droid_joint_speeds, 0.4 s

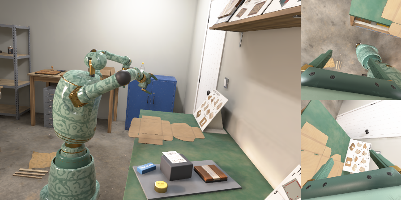R joints 135 16 -97 104 80 -54 -13, 554 112 295, 64 60 -47, 29 38 88, 110. L joints 40 138 -16 126 164 -96 43, 313 408 222, 0 0 -100, 0 -100 0, 110. Torso joints 218. Base. Camera 517 -1663 632, 2 97 -24, 100 1 10

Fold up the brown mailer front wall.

[-0.18, 0.23, 0.06, -0.10, 1.13, -1.06, 0.49, 0.00, -0.01, -0.01, 0.00, 0.00, -0.01, 0.01, 0.00, 0.00, 0.002, 0.000, 0.000, 0.000]
